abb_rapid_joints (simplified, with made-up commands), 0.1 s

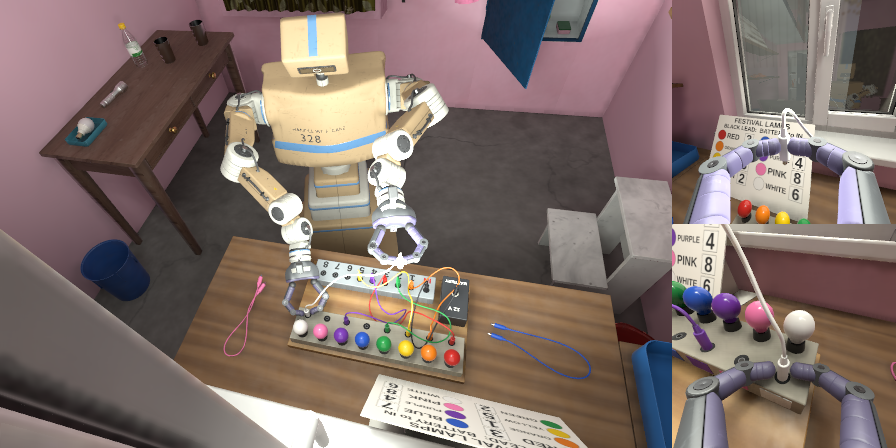R joints 106 -2 -122 57 -32 -30 -127, 730 -75 60, 90 7 -43, 9 -100 2, 14, tips 0 -17 129, 0 14 130. L joints 128 5 -120 52 -31 -27 -130, 770 161 362, 100 2 -4, 2 -100 2, 5, tips 0 11 129, 0 -10 130. Torso joints 305. Base. Camera 1175 93 1048, -60 -7 -80, 2 99 -10
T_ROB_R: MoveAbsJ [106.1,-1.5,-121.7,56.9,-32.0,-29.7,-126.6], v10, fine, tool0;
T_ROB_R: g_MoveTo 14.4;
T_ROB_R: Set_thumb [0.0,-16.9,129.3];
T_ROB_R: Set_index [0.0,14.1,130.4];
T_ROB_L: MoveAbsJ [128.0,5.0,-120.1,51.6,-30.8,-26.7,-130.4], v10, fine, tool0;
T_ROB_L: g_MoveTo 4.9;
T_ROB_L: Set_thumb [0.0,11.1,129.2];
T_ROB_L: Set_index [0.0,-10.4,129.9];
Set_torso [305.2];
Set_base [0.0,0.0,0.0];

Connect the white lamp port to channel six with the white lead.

T_ROB_R: MoveAbsJ [106.1,-1.5,-121.7,57.0,-32.0,-29.8,-126.5], v10, fine, tool0;
T_ROB_R: g_MoveTo 15.9;
T_ROB_R: Set_thumb [0.0,-17.2,129.4];
T_ROB_R: Set_index [0.0,16.0,130.4];
T_ROB_L: g_MoveTo 0.0;
T_ROB_L: Set_thumb [0.0,4.1,125.2];
T_ROB_L: Set_index [0.0,1.7,121.9];
